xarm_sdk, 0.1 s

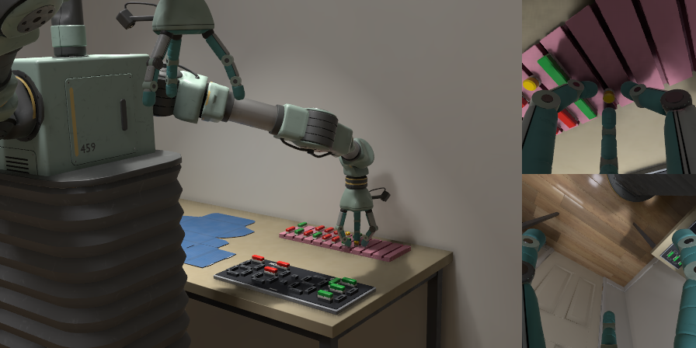R 382 -65 507, 0 0 -100, 0 100 0, 142, tips 0 -82 147, 71 41 147, -71 41 147. L 271 717 31, 0 0 -100, 100 -9 0, 31, tips 0 24 146, 20 -12 146, -21 -12 147. Base. Camera 1074 -831 590, -57 79 -21, 81 58 -3
right.set_servo_cartesian([382.2, -64.8, 506.8, -179.9, -0.1, -180.0])
right.set_gripper_position(850)
right.move_thumb(0.0, -81.8, 146.7)
right.move_index(70.7, 40.8, 146.7)
right.move_middle(-70.7, 40.8, 146.7)
left.set_servo_cartesian([271.1, 716.6, 31.2, -180.0, 0.1, 85.0])
left.set_gripper_position(187)
left.move_thumb(0.0, 23.9, 146.3)
left.move_index(20.2, -11.7, 146.4)
left.move_middle(-20.5, -11.8, 146.9)
base.move(0.0, 0.0, 0.0)

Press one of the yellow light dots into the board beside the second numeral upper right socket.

right.set_servo_cartesian([382.1, -65.2, 506.8, -179.9, -0.2, -180.0])
left.set_servo_cartesian([271.0, 717.0, 28.4, -180.0, 0.1, 85.0])
left.set_gripper_position(188)
left.move_index(20.5, -11.7, 146.5)
left.move_middle(-20.5, -11.7, 147.0)
base.move(0.1, 0.0, 0.0)
